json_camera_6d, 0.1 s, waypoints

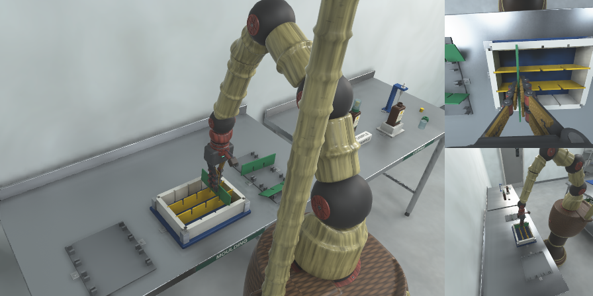R -25 131 1421, -9 79 61, -79 32 -52, 3. Base. Camera 1052, 6 -80 -59
{"arm": {"position": [-0.025, 0.131, 1.421], "rotation": [0.602, 0.531, -0.596, -0.794, 0.317, -0.519], "gripper": 0.003}, "base": [0.000, 0.000, 0.000]}

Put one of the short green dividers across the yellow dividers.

{"arm": {"position": [-0.027, 0.142, 1.431], "rotation": [0.593, 0.534, -0.603, -0.801, 0.311, -0.512], "gripper": 0.000}, "base": [0.000, 0.000, 0.000]}
